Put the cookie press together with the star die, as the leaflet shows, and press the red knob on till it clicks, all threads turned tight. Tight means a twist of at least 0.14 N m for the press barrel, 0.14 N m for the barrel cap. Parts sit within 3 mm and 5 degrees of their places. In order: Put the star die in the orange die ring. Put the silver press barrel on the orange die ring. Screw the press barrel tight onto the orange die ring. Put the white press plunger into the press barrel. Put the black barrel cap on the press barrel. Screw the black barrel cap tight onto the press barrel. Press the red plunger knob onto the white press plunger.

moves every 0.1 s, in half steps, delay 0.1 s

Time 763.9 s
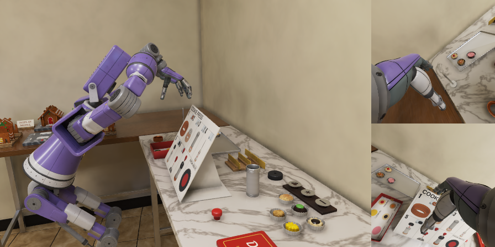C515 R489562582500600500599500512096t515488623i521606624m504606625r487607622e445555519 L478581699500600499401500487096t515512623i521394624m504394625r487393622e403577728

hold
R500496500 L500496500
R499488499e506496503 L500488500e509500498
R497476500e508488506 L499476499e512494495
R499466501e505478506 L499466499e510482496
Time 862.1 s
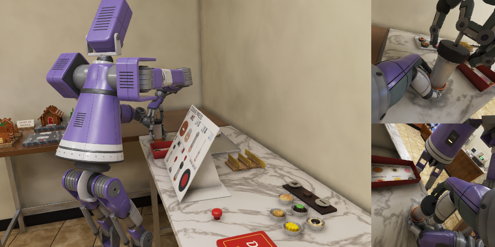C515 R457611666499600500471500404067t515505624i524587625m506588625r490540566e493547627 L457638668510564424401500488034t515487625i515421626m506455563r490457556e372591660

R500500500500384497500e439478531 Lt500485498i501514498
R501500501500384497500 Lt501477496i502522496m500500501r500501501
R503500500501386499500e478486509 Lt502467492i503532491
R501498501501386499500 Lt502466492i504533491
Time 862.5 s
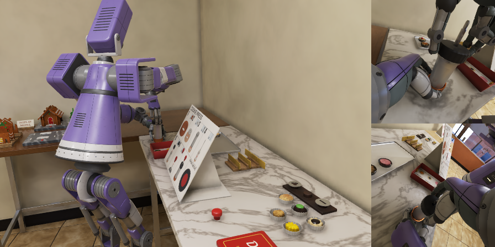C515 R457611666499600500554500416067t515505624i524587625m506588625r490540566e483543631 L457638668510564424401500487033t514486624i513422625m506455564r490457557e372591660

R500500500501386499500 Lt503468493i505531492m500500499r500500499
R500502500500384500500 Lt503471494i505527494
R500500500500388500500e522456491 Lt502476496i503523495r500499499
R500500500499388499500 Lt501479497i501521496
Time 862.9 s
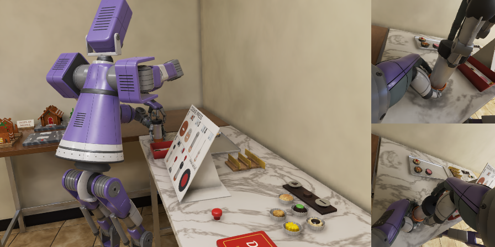C515 R457611666500600501598500478067t515505624i524587625m506588625r490540566e486535630 L457638668509564424401500488033t515486625i516422626m506455563r490457556e372591660

R500500500499388499500e545468478 Lt501481497i501519496
R500500500500388500500 Li501518497
R499500499499390501500t500503500i500498500m500498500e570486458 Lt501481497
R499498499500396500500t500506500i500495500m500495500 Lt501478496i502521496
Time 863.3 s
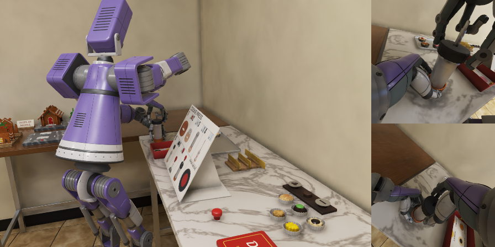C515 R457611666500600500581500559066t515506624i524587625m506587625r490540566e498529623 L457638668510564424401500487033t515486625i515422626m506455563r490457555e372591660

R501500499500408500500 Lt501477496i502522496
R500502500500442500500t500505500i500495500m500495500
R500500500501482501500t500504500i500495500m500495500 Lt501478496
R501502501500520503500t500506500i499497500m500497500
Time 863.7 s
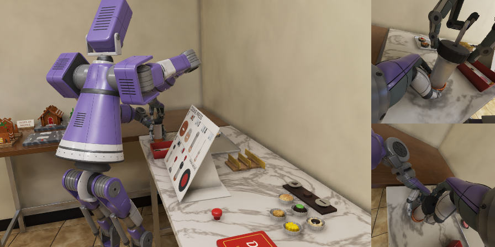C515 R457611666500600500549500587055t515511624i524581626m506581625r490540566e506527617 L457638668510564424401500487033t515486624i514422625m506455563r490457555e372591660

R501502501499546501500t501523497i499490499m500491498r500501498
R500502500500572500500t503538490i498483497m500483495r500500497
R500502500500596500500t504542488i498480496m500480494
R499502501500604500500t504542487i498477496m499478494r500500497
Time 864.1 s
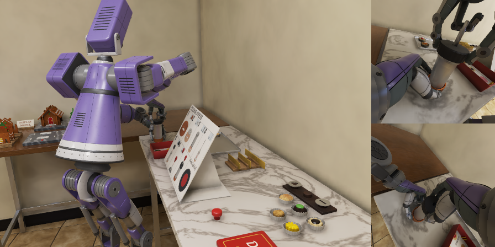C515 R457611666499600500584500554051t515514624i524580625m506581625r490540563e498532623 L457638668510564424401500488033t515486624i514422626m506455563r490457555e372591660

R500500500499606499500t503538489i498479496m499479494r500500497
R500502500499606499500t503533492i498483497m500483496e448528528
R500502500500604500500t502524495i498487498m500487497r500501497e449504524
R500500500500602500500t501517497i499491499m500491498e457498518 Lt501477496i503523495
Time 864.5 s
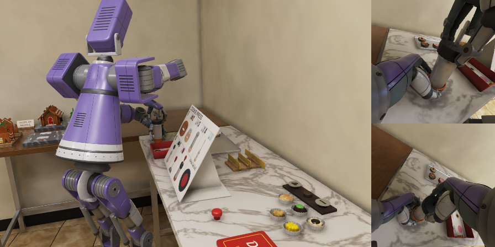C515 R457611666500600500597500477051t515514624i524580625m506581625r490541560e487537630 L457638668510564424401500488033t515486624i515422626m506455563r490457555e372591660

R500500500500604500500t501512498i499493499m500493499r500501497
R500502500500604500500t501510499i499495499m500495499r500501497
R500502500500604500500i499495500 Lt501475495i502525494
R500500500500604500500t501515499i499492500m500492499r500501499 Lt502474495
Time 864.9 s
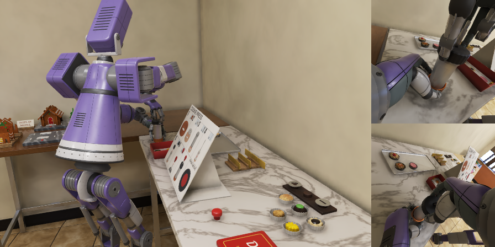C515 R457611666500600500551500414053t515512624i524580625m506581625r490542556e483542631 L457638668510564424401500488033t515486624i515422625m506455563r490457555e372591660

R500500500501602499500t502525496i499487499m500487498r500500501 Lt502473494i503526494
R500502500501604499500t503537490i498481496m500481495r500500501 Lt502473495i503525495
R500502500501602501500 Lt502475495i503524495
R501502501501602501500t502534492i498483497m499483496r500501499
